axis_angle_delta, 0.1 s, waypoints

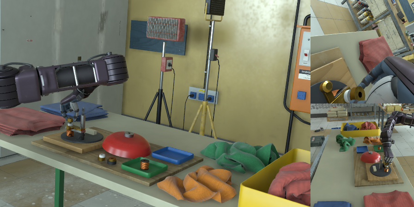R 500 3 107, 25 5 -97, -23 97 -1, 10, tips 13 24 104, 12 55 105, 6 38 52, -8 35 47, -18 35 43. Base. Camera -645 -1061 505, 84 51 -20, 53 -84 7

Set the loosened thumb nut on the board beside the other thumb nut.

position: 0.1 0.0 0.2; rotation: 0.02 -0.01 1.00 33.9; gripper: 0.0; thumb: 0.1 1.4 -0.4; index: 0.3 -1.7 -0.5; middle: 0.0 0.0 0.0; ring: 0.0 0.1 0.0; little: 0.0 0.0 0.0
base: 0.0 0.0 0.0
